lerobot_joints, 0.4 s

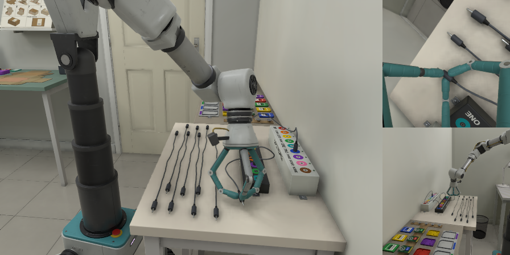R joints 76 31 -124 86 61 -65 -36, 593 -278 5, 11 -34 -93, -29 89 -36, 9, tips 0 -12 165, 10 5 166, -9 4 166. Torso joints 514. Base. Camera 611 -817 426, -24 90 -38, 97 25 0
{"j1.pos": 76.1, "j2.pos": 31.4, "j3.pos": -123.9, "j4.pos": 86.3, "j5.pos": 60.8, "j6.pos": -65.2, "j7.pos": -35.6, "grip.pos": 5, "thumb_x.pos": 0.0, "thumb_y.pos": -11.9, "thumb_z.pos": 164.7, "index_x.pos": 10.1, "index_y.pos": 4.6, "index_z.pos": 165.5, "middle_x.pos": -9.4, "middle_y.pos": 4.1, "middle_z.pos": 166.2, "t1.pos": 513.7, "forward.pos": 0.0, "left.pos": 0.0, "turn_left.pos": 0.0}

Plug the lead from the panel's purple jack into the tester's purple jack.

{"j1.pos": 77.5, "j2.pos": 32.4, "j3.pos": -123.4, "j4.pos": 88.4, "j5.pos": 61.4, "j6.pos": -66.6, "j7.pos": -35.7, "grip.pos": 0, "thumb_x.pos": 0.0, "thumb_y.pos": -6.6, "thumb_z.pos": 161.8, "index_x.pos": 0.6, "index_y.pos": -0.1, "index_z.pos": 160.3, "middle_x.pos": 1.1, "middle_y.pos": -0.8, "middle_z.pos": 160.0, "t1.pos": 513.7, "forward.pos": 0.0, "left.pos": 0.1, "turn_left.pos": 0.0}
